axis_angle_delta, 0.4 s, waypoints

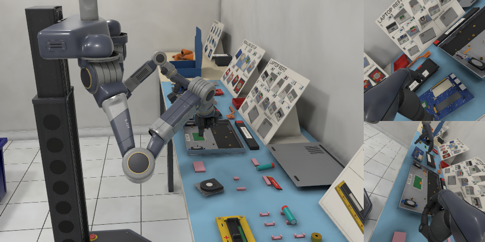R 406 -121 96, 1 2 -100, 31 95 2, 0, tips 17 41 106, 20 50 107, 7 45 63, -10 43 56, -22 42 51. L 392 360 72, 2 -1 -100, -99 10 -2, 96, tips 15 9 124, 23 -103 125, 7 -103 125, -10 -41 66, -22 -39 59. Base. Camera 219 -1321 620, 9 93 -36, 100 -10 0

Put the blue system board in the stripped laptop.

right position: 0.0 -14.9 1.1; rotation: -0.09 -0.01 -1.00 8.1; gripper: 0.0; thumb: 0.3 1.6 -1.1; index: 0.3 -1.4 -1.1; middle: 0.0 -0.1 0.1; ring: 0.0 0.0 0.0; little: 0.0 0.0 0.0
left position: 0.0 -0.6 -1.9; rotation: 0.02 0.04 1.00 2.1; thumb: 0.0 0.0 0.0; index: 0.0 0.0 0.0; middle: 0.0 0.0 0.0; ring: 0.0 0.0 0.0; little: 0.0 0.0 0.0
base: 0.0 0.0 0.0
